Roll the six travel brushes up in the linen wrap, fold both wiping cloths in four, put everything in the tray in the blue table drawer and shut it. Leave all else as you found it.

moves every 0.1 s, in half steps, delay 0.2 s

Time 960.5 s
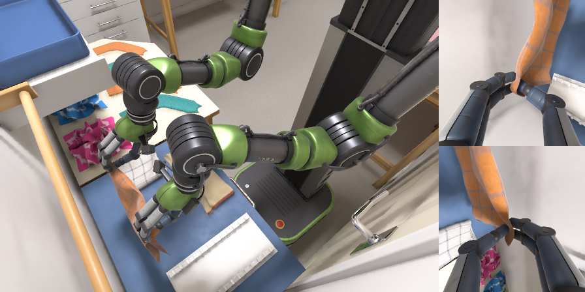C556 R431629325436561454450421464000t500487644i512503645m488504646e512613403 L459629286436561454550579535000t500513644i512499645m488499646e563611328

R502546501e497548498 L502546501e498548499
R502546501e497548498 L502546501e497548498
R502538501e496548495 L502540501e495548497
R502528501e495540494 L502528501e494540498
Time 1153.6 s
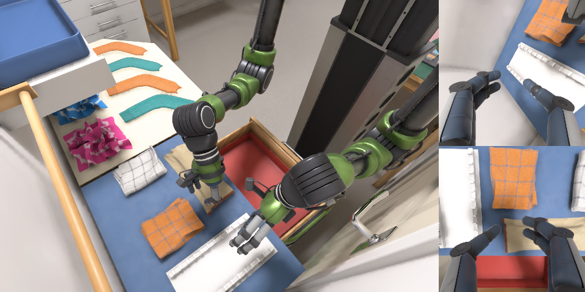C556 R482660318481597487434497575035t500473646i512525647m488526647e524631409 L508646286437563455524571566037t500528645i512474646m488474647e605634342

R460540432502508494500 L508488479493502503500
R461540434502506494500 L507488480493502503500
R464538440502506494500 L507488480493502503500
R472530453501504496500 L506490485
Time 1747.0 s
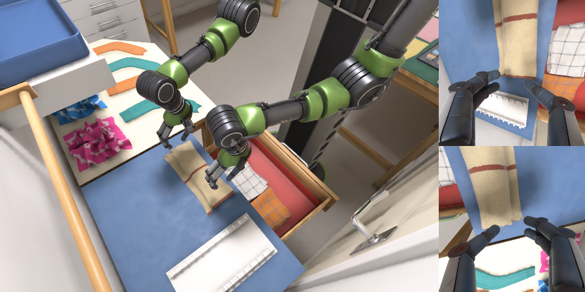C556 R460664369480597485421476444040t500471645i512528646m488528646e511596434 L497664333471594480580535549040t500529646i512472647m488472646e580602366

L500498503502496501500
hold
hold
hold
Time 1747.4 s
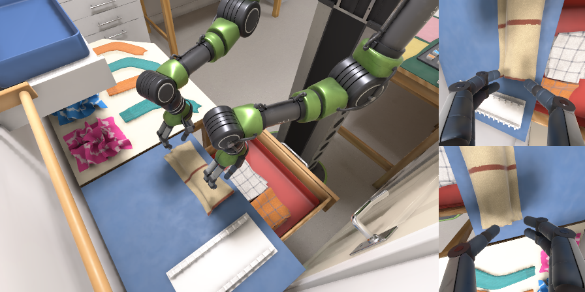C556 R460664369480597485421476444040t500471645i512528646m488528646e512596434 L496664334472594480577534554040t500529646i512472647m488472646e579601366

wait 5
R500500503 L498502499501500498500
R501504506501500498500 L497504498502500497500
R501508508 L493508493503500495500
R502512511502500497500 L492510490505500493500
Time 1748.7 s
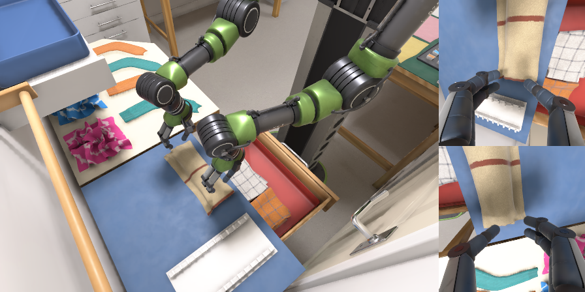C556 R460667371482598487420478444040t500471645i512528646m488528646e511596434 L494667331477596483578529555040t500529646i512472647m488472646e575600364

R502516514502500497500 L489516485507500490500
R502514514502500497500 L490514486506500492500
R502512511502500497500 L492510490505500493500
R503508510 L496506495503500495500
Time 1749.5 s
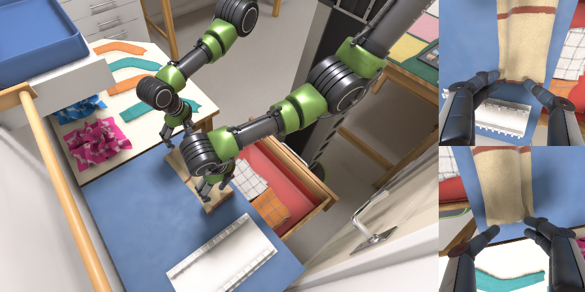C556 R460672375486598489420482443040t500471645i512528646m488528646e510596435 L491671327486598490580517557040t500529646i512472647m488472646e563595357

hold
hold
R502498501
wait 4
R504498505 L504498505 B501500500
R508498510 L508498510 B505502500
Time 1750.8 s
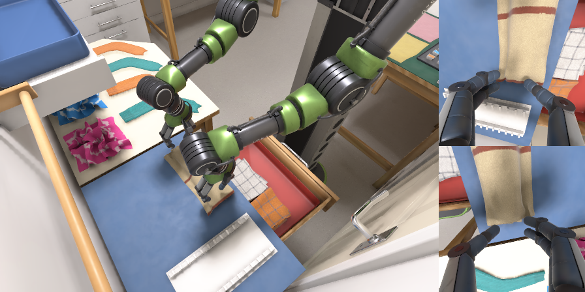C556 R460672375486598489420482443040t500471645i512528646m488528646e510597435 L491671327486598490580518557040t500529646i512472647m488472646e563596356

R515498520 L517498521 B510503500
R513498516 L513498516 B507502500
R508498510
L504498505
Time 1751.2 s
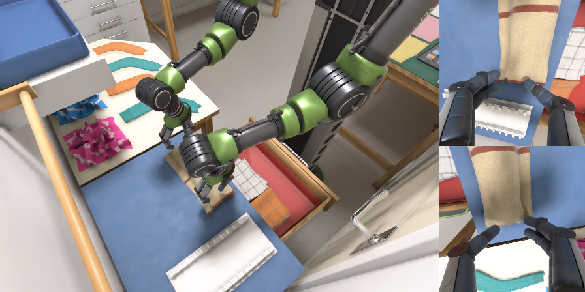C556 R460672374486598489420482443040t500471645i512528646m488528646e511599434 L491672327486598490580517557040t500529646i512472647m488472646e564598355

hold
hold
hold
hold
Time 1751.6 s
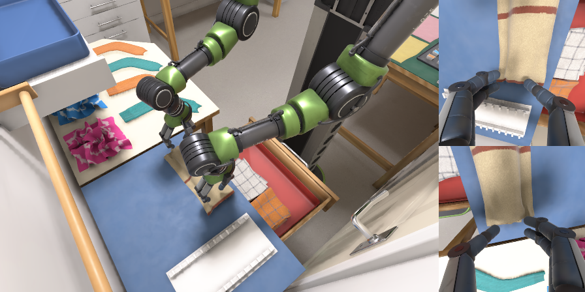C556 R460672375486598489420482443040t500471645i512528646m488528646e511599435 L491671327486598490580518557040t500529646i512472647m488472646e564598355

R500500497t500507500i500493500m500493500 L500500500t500492500i500508500m500507500
R500502497501500498500t500501500i500499500m500499500 L500500500501500498500t500498500i500502500m500501500
R499504494502500497500t500506499i500495499m500495499 L498502499502500497500t500492498i500506499m500506499
R496506492505500493500t500504500i500495500m500495500 L495504497505500493500t500494500i500505500m500505500
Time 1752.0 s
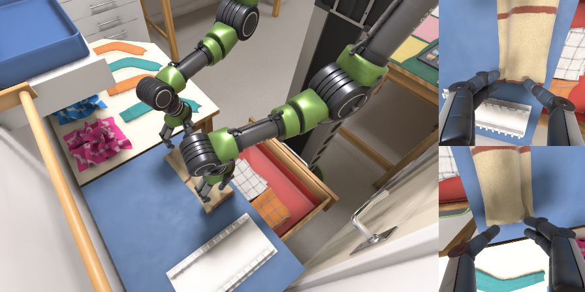C556 R460672375486598489420482443038t500472645i512527646m488527646e511599435 L491672327486598490580517557038t500528646i512474647m488473646e564598355

R494506488505500493500i500496500m500496500 L493506495505500493500t500495500
R492506487506500492500t500503501i500496501m500496501 L493508495505500493500t500497501i500504501m500504501
R493504485506500492500t500504500i500496500m500496500 L493508495505500493500t500498500i500502500m500501500
R494504488506500492500t500506498i500495499m500495499 L493506495506500492500t500491497i500507498m500507498
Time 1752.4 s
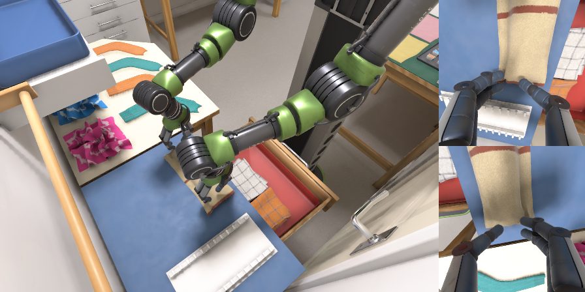C556 R459673373490599492419487443026t500478645i512521646m488521646e507596430 L490673327490599492581513557023t500520645i512480647m488480646e559596353

R494504488505500493500t500502500i500498500m500498500 L493506495506500492500t500499500i500501500m500502500
R494504488505500493500t500505499i500496499m500496499 L493506495506500492500
R495506487505500493500t500499501i500500501m500500501 L493506495505500493500
R495508487506500492500 L493508495505500493500i500499500
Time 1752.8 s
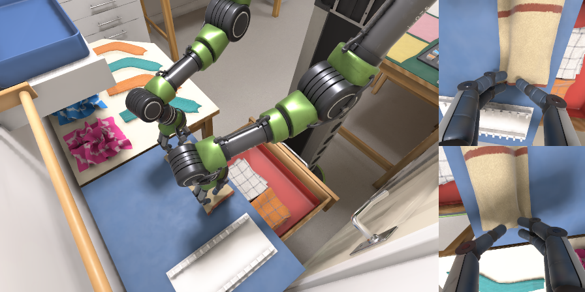C556 R458674371494600495419492442018t500483644i512517646m488517646e503594426 L489674326494600496581508558013t500515644i512485646m488484646e555593350

R494508488506500492500 L495510497505500493500t500501500
R495508489505500493500 L497510498505500493500
R497512493503500495500 L498512499505500493500
R500512497503498495500 L500512500
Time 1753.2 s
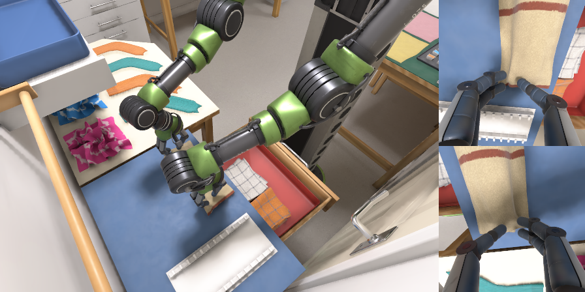C556 R457676368499600499418498442018t500482645i512517647m488517647e497589419 L488676325498600499582502558018t500518645i512483647m488483647e549590347

R500514500 L500512500502500497500
R500512500502500497500 L502512501502500497500
R500510500 L502508501
L502506501
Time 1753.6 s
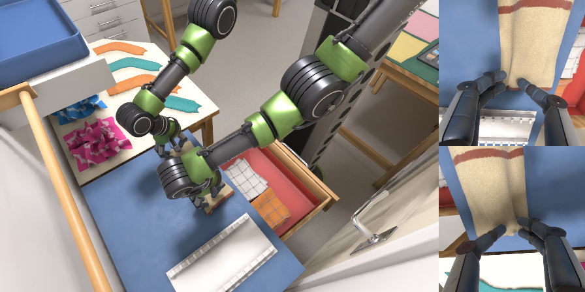C556 R456679367502600501419502442018t500482645i512517647m488517647e493584414 L487679324502600501582498558019t500518645i512483647m488483647e544586345

R503502502
hold
R503498502
L503498502
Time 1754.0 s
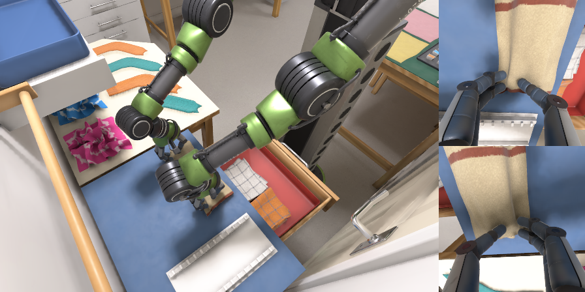C556 R456680367503600502419503442018t500482645i512517647m488517647e490581412 L487680324503600502582497558019t500518645i512483647m488483647e541583344

hold
hold
hold
R503496502
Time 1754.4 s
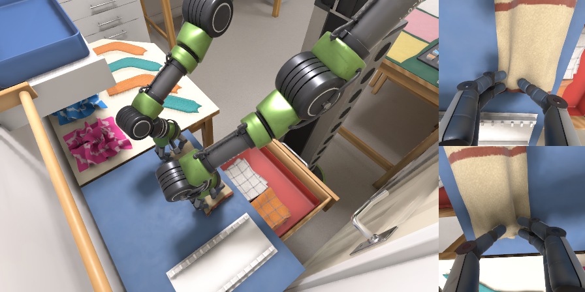C556 R456681367503600502419503442018t500482645i512517647m488517647e490581412 L487680324503600502582497558019t500518645i512483647m488483647e541583344

R503494502 L504496501
hold
hold
R503498502
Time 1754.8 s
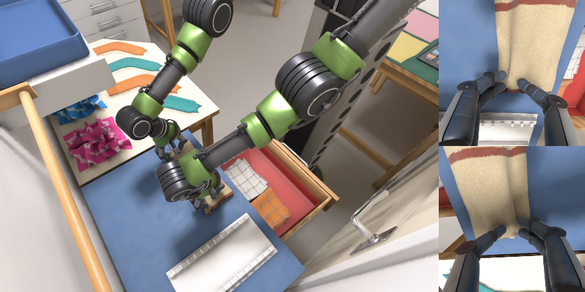C556 R456680367503600502419503442018t500482645i512517647m488517647e490582412 L487680324503600502582497558019t500518645i512483647m488483647e541583344

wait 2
R503498502
R503500502 L503500502
R505504503499500502500 L505502503499500502500
R505504503 L505506503
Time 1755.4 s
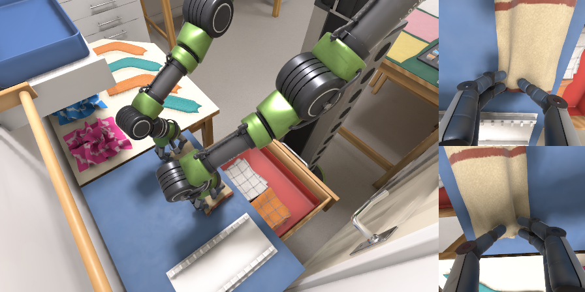C556 R456680367503600502419503442018t500482645i512517647m488517647e490582412 L487680324503600502582497558019t500518645i512483647m488483647e541583344

R507504505
R505504503499500502500 L503504502499500502500
hold
hold
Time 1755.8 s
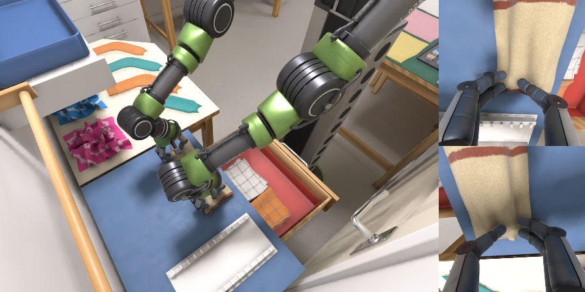C556 R456681367502600501419503442018t500482645i512517647m488517647e491582412 L488681325502600502582497558019t500518645i512483647m488483647e542584344

Rt500499501
Lt500501501
hold
hold
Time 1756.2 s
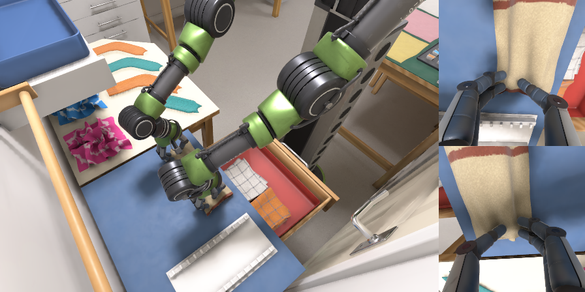C556 R457681367502600501419502442018t500482645i512517647m488517647e491582412 L488681325502600501582498558018t500518645i512483647m488483647e542584344

Rt500499501
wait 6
Lt500501501
Rt500498501
hold
R502500501
Rt500499500 L503502502
R503496502t500499500 L503498502
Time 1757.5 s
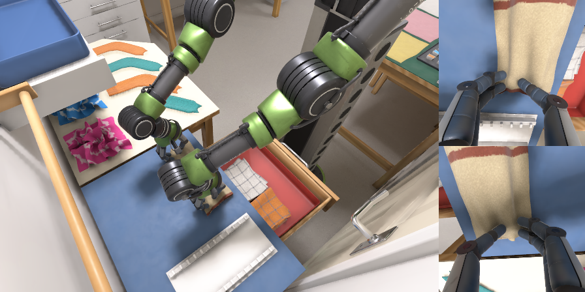C556 R457681367502600501419502442019t500482646i512517647m488517647e491582412 L487681325502600501582498558019t500518646i512483647m488483647e542584344

R503492502 L503494502
R502488501 L503490500
R500486503 L503486500
R499488504t500501500 L502486497t500499500
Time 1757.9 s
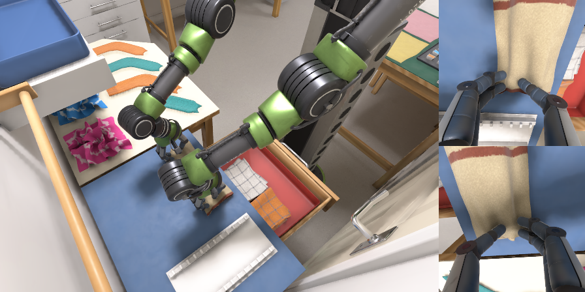C556 R457681367502600501419502442019t500481646i512517647m488517647e492584414 L487681325502600501582498558020t500519646i512483647m488483647e543585345

R498490503 L501490496t500499499
R494494501 L500496493
R494500501 L500502493
R496506502 L501506496
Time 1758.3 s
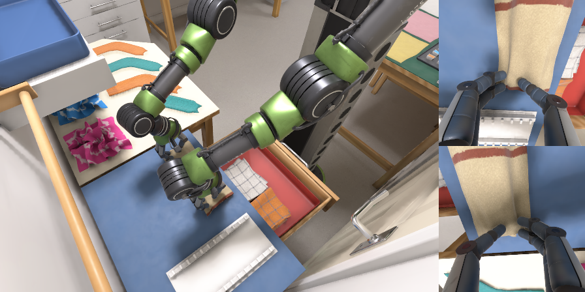C556 R456679367502600501418502442019t500482646i512517647m488517647e492584414 L487679324501600501582498558019t500518646i512483647m488483647e544585344

R500510503 L501508498
R500510503 L503508500
R502508501 L503508502
R503506502 L503508502
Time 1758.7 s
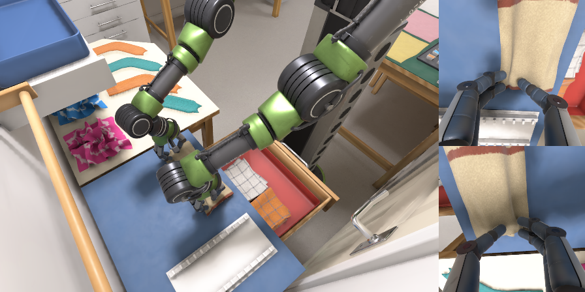C556 R455680367502600501418502442019t500482646i512517647m488517647e490582413 L487680323502600501582498558019t500518645i512483647m488483647e542584343

R503504502 L502506501
hold
hold
hold
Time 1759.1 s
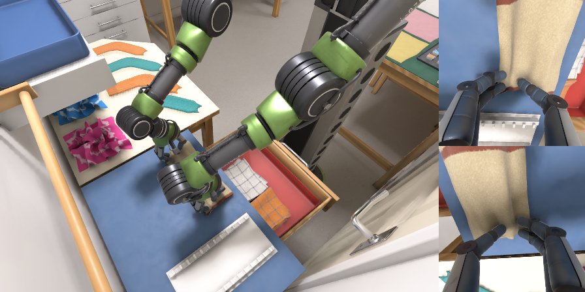C556 R455682367502600501418502442019t500482646i512517647m488517647e489581411 L487682323502600501582498558019t500518645i512483647m488483647e540583343

hold
hold
L503498502t500501501
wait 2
R503500502 L503500502
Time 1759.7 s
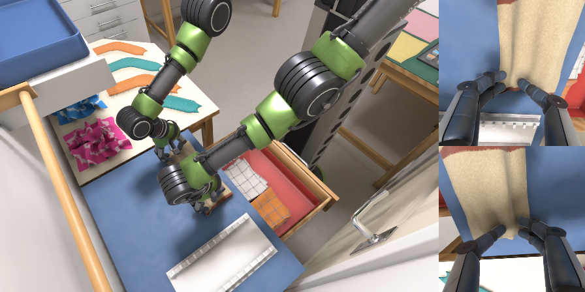C556 R455682367502600501419502442018t500482646i512517647m488517647e489581411 L487682323502600501582498558019t500518645i512483647m488483647e540582343

R503504502 L503502502
L503504502
R502504504t500499500 L503504502
hold
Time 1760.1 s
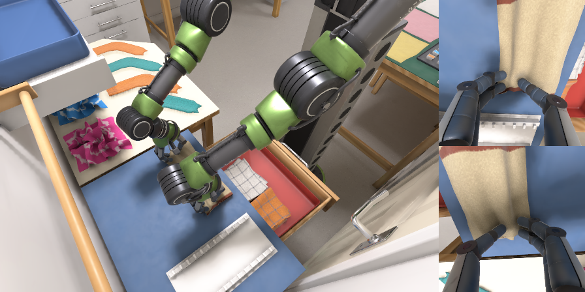C556 R455682367502600501418502442018t500482646i512517647m488517647e489580411 L487682323502600501582498558019t500518646i512483647m488483647e540582342

Rt500499500 Lt500501500
hold
Rt500499500 Lt500501500
hold
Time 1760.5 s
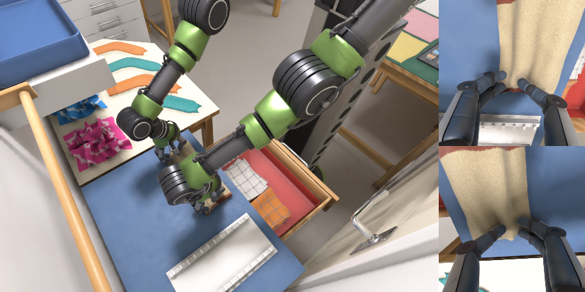C556 R455683367502600501419502442019t500482645i512517647m488517647e488578409 L487683323502600501582498558019t500518645i512483646m488483647e539581342

Rt500503500i500495499m500495499 Lt500496500i500504500m500504500
Ri500494500m500494500 Li500505500m500505500
Rt500504501 Lt500495500m500505500
Rt500504500i500495500m500495500 Lt500496500i500505500m500505500
Rt500504501i500494500m500495500 Lt500496500i500505500m500505500
Rt500505500i500494500m500495500 Lt500496500i500505500m500505500
